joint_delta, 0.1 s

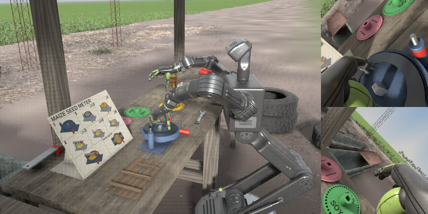R joints 120 69 -98 128 54 -65 61, 500 -250 212, 47 -3 -88, 88 12 47, 96, tips 15 -12 123, 23 106 124, 6 106 125, -10 40 66, -21 39 60. L joints -43 137 44 123 83 -37 51, 448 130 80, 1 -1 -100, -86 50 -1, 94, tips 16 4 125, 24 -106 124, 6 -104 126, -10 -40 66, -21 -39 60. Torso joints 283. Base. Camera 296 1534 714, 10 -93 -35, -99 -10 -2

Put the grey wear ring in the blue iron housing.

R500501500501500500500500t500500500i500500500m500500500r500500501l500500500 L483503492504461510529502t503538481i501492497m498466487r499500500l500500500
